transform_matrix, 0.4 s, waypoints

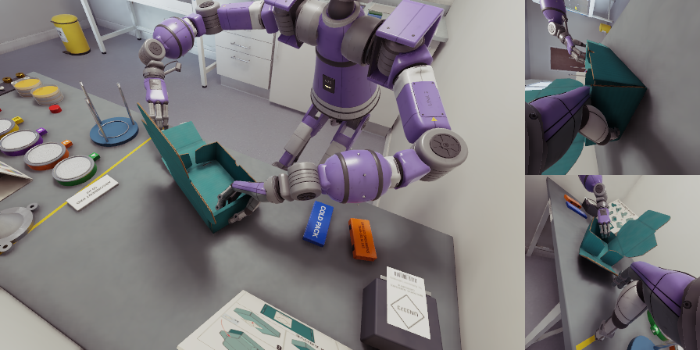R 543 -316 858, 22 12 -97, 45 87 20, 85, tips 15 -2 126, 21 97 126, 4 100 126, -12 100 122. L 621 111 829, 70 -7 -71, 8 100 -1, 5, tips 15 -40 123, 21 -59 124, 4 -61 124, -12 -61 121. Base. Camera 844 378 1378, -53 -42 -74, -68 73 8
right matrix: -0.867 0.450 0.215 0.543 0.480 0.870 0.116 -0.316 -0.135 0.204 -0.970 0.858; gripper: 0.085; thumb: 0.015 -0.002 0.126; index: 0.021 0.097 0.126; middle: 0.004 0.100 0.126; ring: -0.012 0.100 0.122
left matrix: -0.706 0.084 0.703 0.621 0.050 0.996 -0.069 0.111 -0.707 -0.014 -0.707 0.829; gripper: 0.005; thumb: 0.015 -0.040 0.123; index: 0.021 -0.059 0.124; middle: 0.004 -0.061 0.124; ring: -0.012 -0.061 0.121
base: 0.000 0.000 0.000

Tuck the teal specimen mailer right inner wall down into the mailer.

right matrix: -0.869 0.439 0.228 0.543 0.476 0.867 0.146 -0.295 -0.134 0.236 -0.963 0.853; gripper: 0.071; thumb: 0.015 0.012 0.127; index: 0.021 0.090 0.127; middle: 0.004 0.095 0.125; ring: -0.012 0.097 0.122
left matrix: -0.695 0.086 0.714 0.623 0.051 0.996 -0.069 0.113 -0.717 -0.011 -0.697 0.823; gripper: 0.000; thumb: 0.017 -0.052 0.119; index: 0.021 -0.052 0.122; middle: 0.004 -0.058 0.123; ring: -0.012 -0.059 0.121
